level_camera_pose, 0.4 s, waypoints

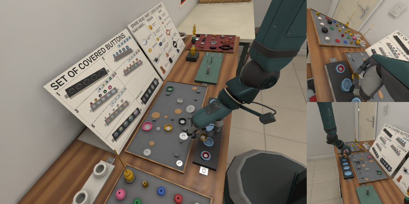R 106 431 284, -3 100 0, -99 -3 -10, 8, tips 18 30 106, 18 62 108, 7 44 67. Camera 474, -8 68 73, 99 12 0
R527608321497600500401497490008t500500500i500500500m500500500

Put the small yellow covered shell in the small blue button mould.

R531610320497600499401497489005t500501499i501496498
